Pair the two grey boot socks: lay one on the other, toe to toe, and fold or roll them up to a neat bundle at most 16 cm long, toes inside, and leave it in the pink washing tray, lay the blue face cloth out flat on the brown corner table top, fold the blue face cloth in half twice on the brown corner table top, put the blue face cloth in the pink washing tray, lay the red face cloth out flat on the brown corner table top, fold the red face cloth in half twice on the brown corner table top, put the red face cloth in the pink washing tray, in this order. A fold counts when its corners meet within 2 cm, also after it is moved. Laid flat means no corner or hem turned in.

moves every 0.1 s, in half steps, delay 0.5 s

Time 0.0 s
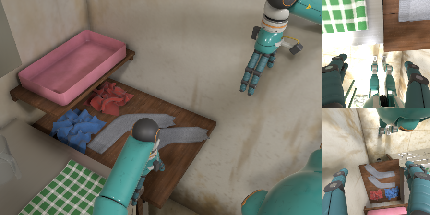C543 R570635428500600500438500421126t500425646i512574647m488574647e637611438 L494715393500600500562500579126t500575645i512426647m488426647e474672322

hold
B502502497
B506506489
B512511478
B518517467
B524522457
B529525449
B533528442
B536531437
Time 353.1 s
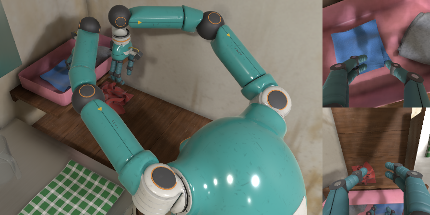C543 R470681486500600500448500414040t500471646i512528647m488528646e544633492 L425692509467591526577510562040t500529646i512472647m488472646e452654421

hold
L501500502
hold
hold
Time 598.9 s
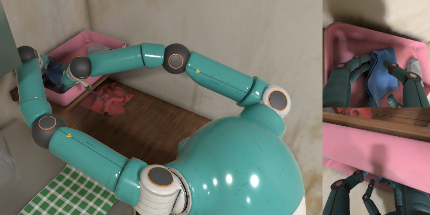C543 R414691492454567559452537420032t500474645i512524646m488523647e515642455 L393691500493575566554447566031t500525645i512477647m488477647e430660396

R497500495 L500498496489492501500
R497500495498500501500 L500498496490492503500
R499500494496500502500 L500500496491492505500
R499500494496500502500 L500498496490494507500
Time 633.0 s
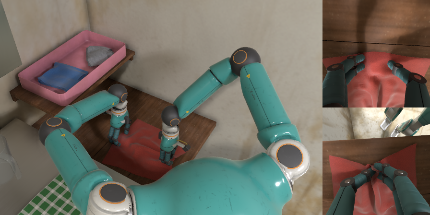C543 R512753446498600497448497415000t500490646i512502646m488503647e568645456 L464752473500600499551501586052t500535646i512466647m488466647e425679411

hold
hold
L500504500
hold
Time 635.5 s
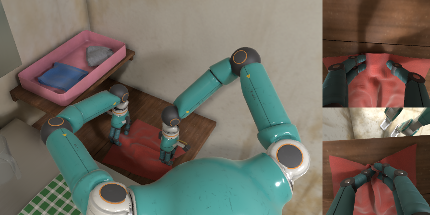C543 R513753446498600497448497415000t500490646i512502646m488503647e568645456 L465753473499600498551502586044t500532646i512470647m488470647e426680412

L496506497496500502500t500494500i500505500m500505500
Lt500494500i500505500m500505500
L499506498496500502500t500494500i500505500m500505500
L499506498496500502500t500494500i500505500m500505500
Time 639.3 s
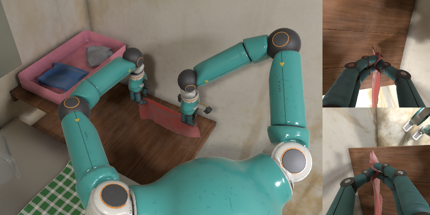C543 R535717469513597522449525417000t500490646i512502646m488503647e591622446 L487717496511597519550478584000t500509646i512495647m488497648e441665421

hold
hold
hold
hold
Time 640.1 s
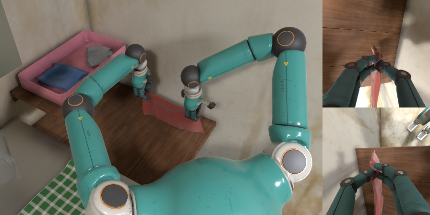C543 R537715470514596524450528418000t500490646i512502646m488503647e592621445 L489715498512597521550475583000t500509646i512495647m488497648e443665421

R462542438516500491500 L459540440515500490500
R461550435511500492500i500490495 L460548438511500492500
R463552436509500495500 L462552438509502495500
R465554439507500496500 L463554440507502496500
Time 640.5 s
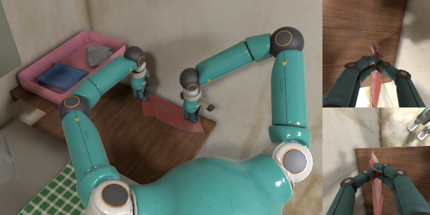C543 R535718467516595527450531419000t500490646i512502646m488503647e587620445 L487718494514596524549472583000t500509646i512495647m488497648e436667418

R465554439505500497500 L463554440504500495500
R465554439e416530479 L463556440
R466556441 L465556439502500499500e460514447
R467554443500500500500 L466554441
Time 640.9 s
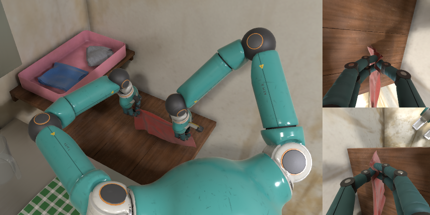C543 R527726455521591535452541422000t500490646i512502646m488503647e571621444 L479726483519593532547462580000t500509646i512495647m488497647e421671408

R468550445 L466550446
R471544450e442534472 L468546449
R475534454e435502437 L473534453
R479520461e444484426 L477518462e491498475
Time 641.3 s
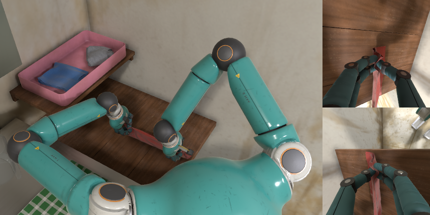C543 R519738441522590538453544423000t500490646i512502646m488503647e550627440 L471739469522591536546458578000t500509646i512495647m488497648e409677395

R484508470e463488443 L481508469
R493504483 L491506482
hold
R500502500 L500504500
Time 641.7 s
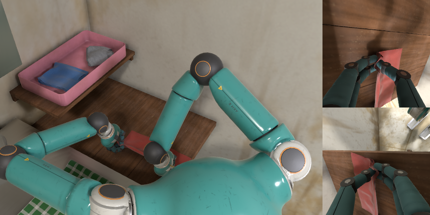C543 R512749429523590538453544423000t500490646i512502646m488503647e535636435 L464749457522591536546458578000t500509646i512495647m488497648e402679384

hold
hold
hold
Rt500515493i500492496m500489495 Lt500484492i500512495m500512494
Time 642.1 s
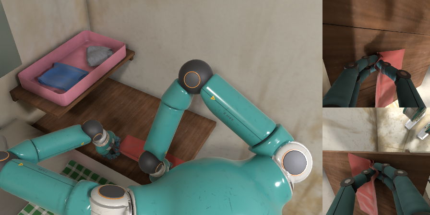C543 R509750424522590538453544424000t500490646i512502646m488503647e527633422 L461750452522591536546458578000t500509646i512495647m488497648e399678377

Rt500506496i500500498m500498497 Lt500493496i500503497m500502497
Rt500496499i500510500m500509499 Lt500504498i500493499m500491499
Rt500493500i500513501m500512500 Lt500508499i500489499m500487499
Rt500491501i500513501m500513501 Lt500510500i500488500m500487500
Rt500494501i500508501m500508501 Lt500507501i500492501
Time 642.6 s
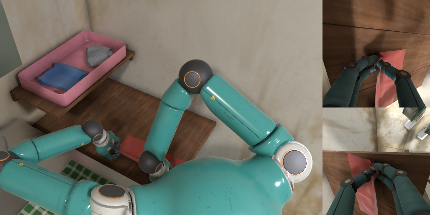C543 R509751424522590538453544423000t500490646i512502646m488503647e527634423 L461751452522591536546458578000t500509646i512495647m488497648e399678377

Rt500498500i500503500m500503500 Lt500502500i500497500m500497500
R500500500
hold
hold
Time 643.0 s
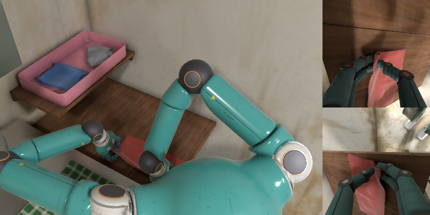C543 R509751424522590538453544423008t500486645i512511646m488511646e527634423 L461751452522591536546458578007t500513645i512489646m488489646e399678377

R495476496491500505500t500491500i500508500m500509500 L498474496491500505500t500509500i500491500m500491500
R491452496484496509500t500483500i500517500m500517500 L498450492483498511500t500518500i500483500m500483500
R491448509488482511500t500480500i500520500m500520500 L507448492488484511500t500520500i500481500m500481500
R492460523494468510500t500486500 L519460490495470507500m500486500
R493472533502460508500 L527472490505462504500i500492500
R497484540509454504500i500503500m500503500 L530484493510456501500
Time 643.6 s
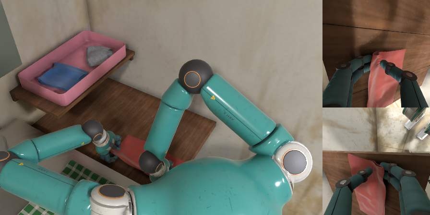C543 R509751424522590538453544423016t500483645i512516647m488516647e527634423 L461751452522591536546458578016t500517645i512484646m488484646e399678377

R498490542512452505500e532492521 L531490495513454500500
R496490543510452506500e548508547 L534490495514456501500
R497490545512454505500e553512551 L535492497514456501500
R497492545513454507500e553516549 L535492497513454500500
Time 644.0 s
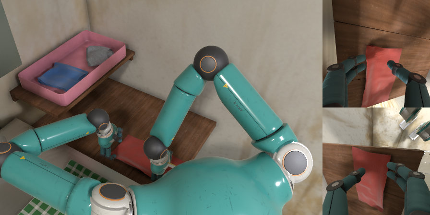C543 R507741426511594532461534414053t500464645i512534647m488534647e538625428 L462741450512595530539468586052t500536645i512466646m488466647e401673382

R496496543513452507500e559520550 L533496494513454500500
R496500543513452507500e556514540 L533500494514456501500
R499506544510454506500 L534508495512454501500
R495506546510454506500 L534508495513454500500e563526559
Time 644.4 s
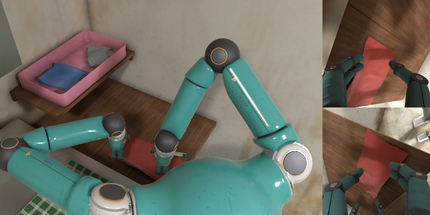C543 R506738435494591540492540408058t500462645i512537647m488537647e546623434 L468738449499591541510460591057t500538645i512463646m488463646e404675388

R494512544513452507500e566534542 L534512495514456501500e567510557
R496514543513452507500e581552550 L534514495513456502500e573494556
R496514543510454506500e587556544 L533516498512456501500e574486553
R496512543510458506500e582552533 L530514497513458500500e572484545
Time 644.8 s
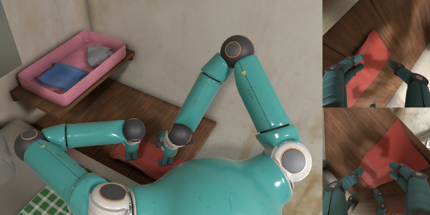C543 R505737445475587543523548416058t500462645i512537647m488537647e558627444 L476737448483587547479450584058t500538645i512463646m488463646e413680400

R498512538510462506500e567546523 L528512497512462501500e565486536
R496506531510466506500e553534515 L523508497509468500500e555488527
R497508524506474503500e541530510 L517510498506476499500e542494518
R499506519504482503500e532526508 L513508500504482500500e530496513
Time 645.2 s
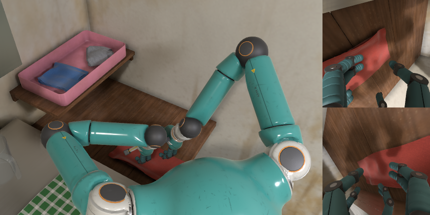C543 R504739455456582538548557433058t500462645i512537647m488537647e572634453 L483739447466582547454442567058t500538645i512463646m488463646e428683413

R499500510504490503500e520510503 L506502499503490501500
R499502503e505506502
R498500501500500500500e503500501 L500500500
hold
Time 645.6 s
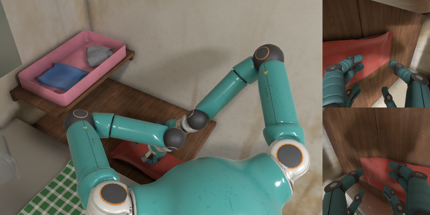C543 R503741463443577529563563455058t500462645i512537647m488537647e587643458 L488741446453577542438437546058t500538645i512463646m488463646e443680421

hold
hold
hold
B497498500
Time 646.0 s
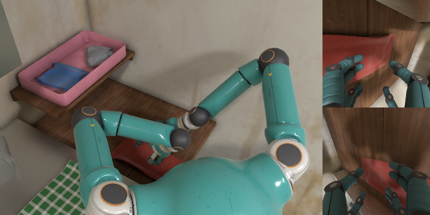C543 R503742465440576525566565462058t500462645i512537647m488537647e591647459 L490742446449576540434435539058t500538645i512463646m488463646e447679423

B487493500
B473486500
B460480499
B453476499
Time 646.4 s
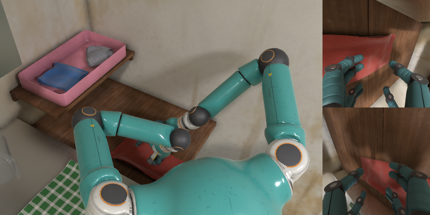C543 R503742465440576525566565462058t500462645i512537647m488537647e591647459 L490742446449576540434436539058t500538645i512463646m488463646e447679423

B452475500
L500500500 B456477500
B465482499
B477488499
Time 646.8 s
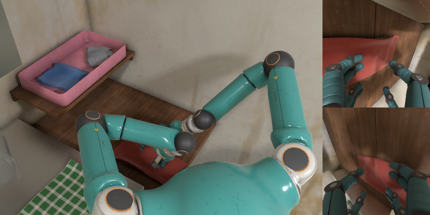C543 R511743457440576525566564461058t500462645i512537647m488537647e600647451 L498743438449577540434436539058t500538645i512463646m488463646e455679415

hold
hold
hold
hold
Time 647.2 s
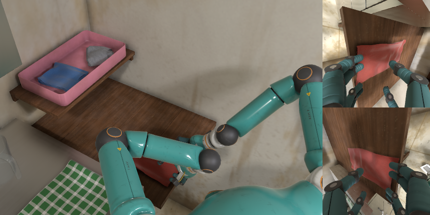C543 R526742443440576525566565462058t500462645i512537647m488537647e612647438 L513742423449576540434436539058t500538645i512463646m488463646e468679402

hold
hold
hold
hold
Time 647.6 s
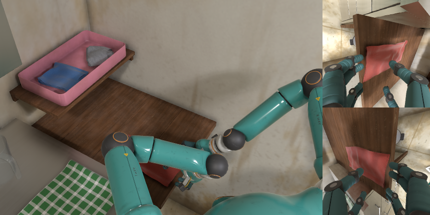C543 R528743440440576525566565461058t500462645i512537647m488537647e618647433 L516742420449576540434436539058t500538645i512463646m488463646e473679398

hold
hold
R503514501e508522507 L504514498e508494502
R505530504e517544511 L504530495e514492506
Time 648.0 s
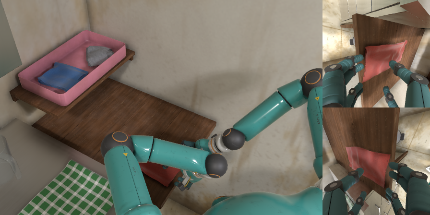C543 R529742440440576525566565461058t500462645i512537647m488537647e617647433 L516742420449576540434436539058t500538645i512463646m488463646e473679398

R507542505e518556513 L504542495e514506504
R505546504498500501500e517562511 L503548496
R501544502e516562509 L501548497
R500542500e513560507 L500542500
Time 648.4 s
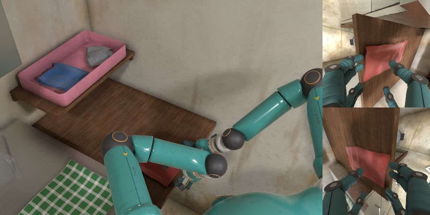C543 R529743440440576525566565462058t500462645i512537647m488537647e617647433 L516743420449576540434436539058t500538645i512463646m488463646e473679398

R500534500e511548503 L500534500
R500522500e510534501 L500524500
R500512500 L500512500
hold
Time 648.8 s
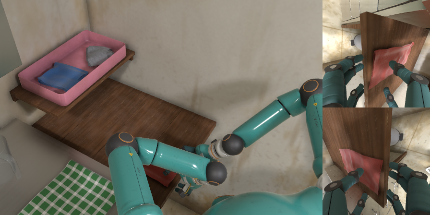C543 R530752441440576525566564461058t500462645i512537647m488537647e621658436 L517752419449576540434436539058t500538645i512463646m488463646e476681399

L500500500
hold
hold
hold
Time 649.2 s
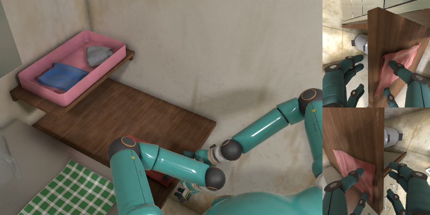C543 R530759441440576525566564461058t500462645i512537647m488537647e623669437 L517759419449576540434436539058t500538645i512463646m488463646e477685398

R500502500
R500504500
R500504500 L500502500
R500504500
R500506500 L500502500
R500506500 L500502500
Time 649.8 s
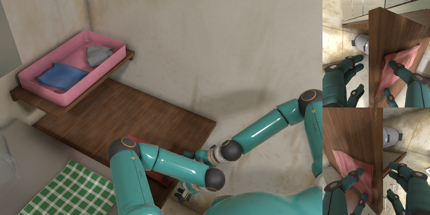C543 R530759441440576525566564461058t500462645i512537647m488537647e623670437 L517759419449576540434436539058t500538645i512463646m488463646e477686398

R500506500 L500502500
hold
hold
hold
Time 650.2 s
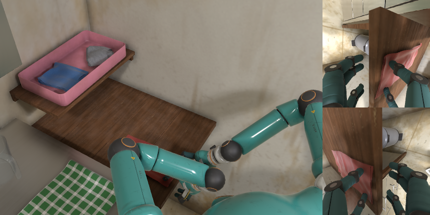C543 R530760441440576525566564461058t500462645i512537647m488537647e623671437 L517759419449576540434436539058t500538645i512463646m488463646e477686398

Rt500502500 L500502500
hold
hold
L498502501
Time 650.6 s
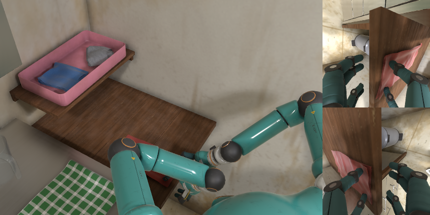C543 R530760441440576525566565461059t500461645i512537647m488537647e623671437 L517760419449576540434436539058t500538645i512463646m488463646e477686398

hold
Rt500503501 Lt500499501
L500502500
hold
Rt500505500i500496500m500496500 Lt500495500i500504500m500504500
Rt500506500i500495500m500495500 Li500505500m500505500
Rt500501499i500495500m500495500
Ri500495500m500495500 Lt500500499i500505500m500505500
Ri500495500m500495500 Li500505500m500505500
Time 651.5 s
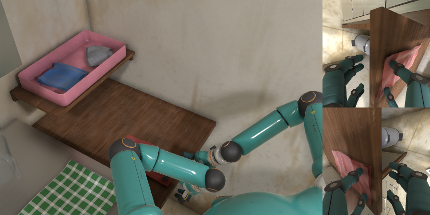C543 R530760441440576525565565461059t500461646i512537647m488537647e624671437 L517760419449576540434435539059t500539646i512463646m488463646e477687398

Rt500501500i500495500m500495500 Lm500505500
Rt500501500i500495500m500495500 Li500505500m500505500
Ri500495500m500495500 Li500504500m500505500
Rt500501500i500495500m500495500 Li500504500m500505500
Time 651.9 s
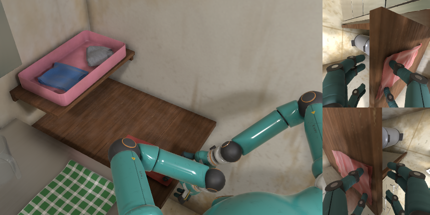C543 R530760441440576525565565461054t500462646i512533647m488532647e624671437 L517760419449576540434435539054t500538646i512467646m488468647e477687398

Ri500495500m500495500 Li500504500m500505500
Ri500495500m500495500 Li500504500m500505500
Rt500501500i500495500m500495500 Li500504500m500505500
Ri500495500m500495500 Lt500500501i500504500m500499500
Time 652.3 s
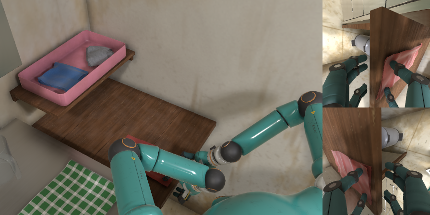C543 R530760441440576525566565461049t500461645i512526647m488526647e624671437 L517760419449576540434436539049t500540645i512473646m488474647e477687398

Ri500499500m500495500 Lt500498500i500501500m500502499
R500502500t500502500i500498499m500498499 Lt500492499i500504499m500505498
Rt500507499i500495498m500495498 Lt500487498i500508497m500510497
Rm500496498 Lt500483497i500511496m500513496
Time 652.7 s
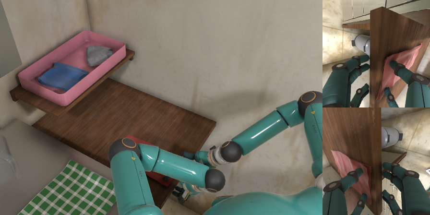C543 R530760441440576525566565461044t500460645i512522647m488521647e624671437 L517760419449576540434436539045t500540645i512477646m488477647e477687398

Rt500507500 Lt500484497i500511496
Rt500506500 Lt500489499i500508498m500508498
Ri500496499 Lt500495500i500504500m500504500
Lt500497500i500502500m500503500
L495504503t500497500i500502500
Li500503500
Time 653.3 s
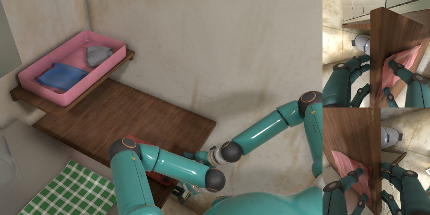C543 R530760441440576525566565461040t500461645i512519646m488518646e624671437 L517760419449576540434435539040t500536645i512479646m488480646e477687398

Lt500496500
hold
hold
L493504504m500504500
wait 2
Lt500496500
L493504504i500504500
hold
Lt500495500m500505499
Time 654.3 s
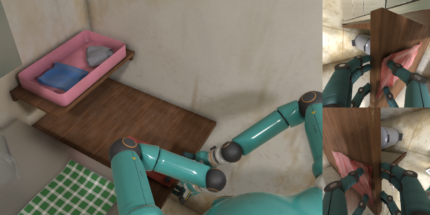C543 R530760440440576525566565461039t500462645i512518646m488517646e624671437 L518759419449576540434436539035t500534645i512481646m488483646e477686399

L493504504t500495499
Li500505499
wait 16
R500504500 L495504503
R502504499 L496504502
R504504498t500506500m500497500 L498504501
R504504498 L500504500m500505499
R504504498i500497500m500498500 L502504499
R505506497i500497500 L504502498
R505506497t500506499m500498500 L504502498t500495500m500504499
R507506496t500507499i500497499 L504502498t500495500i500503499
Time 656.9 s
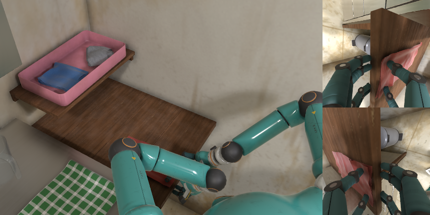C543 R530760440440576525566565461038t500462645i512518646m488516646e624671437 L518759419449576540434436539034t500533645i512481646m488483647e477686399

R508506498t500509499i500497499m500497499 L505504497t500494499m500503499
R508506498t500509499i500497499m500497499 L505504497t500494499
R507506496t500499500i500498501m500497501 L505502497t500493499i500502500m500502500
R507506496t500499500i500499502 L507502496t500492499i500502500m500502500
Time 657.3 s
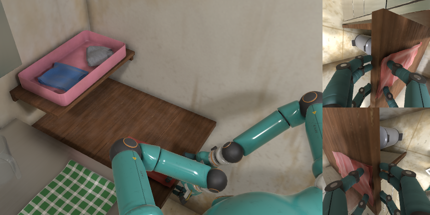C543 R531760440440576525566565461035t500463646i512515646m488514646e625672437 L518759418449576540434435539031t500533645i512484646m488485646e478687399

R507506496i500499501 L507504496t500501500i500502501m500502501
R505504497t500501500i500497501m500496501 L507504496i500502501m500502501
R505504497t500501500i500495500m500495500 L507504496i500502501m500503501
R506502499t500501500m500495500 L505502497i500504500m500504500
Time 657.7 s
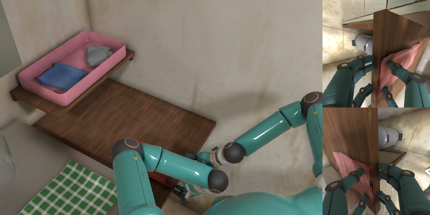C543 R532760439440576525565565462031t500464645i512512645m488512645e626672437 L519759418449576540434435539028t500532645i512486645m488488645e479687399

R506502499t500501500i500495500m500494500 L505500497t500500501i500504500m500505500
R505502497t500501500i500495500m500495500 L505500497t500500501i500504500m500505500
R505502497i500495500m500495500 L505502497t500499500i500504500m500504500
R505502497t500501500i500497500m500499500 L505502497t500499499i500504500m500505500
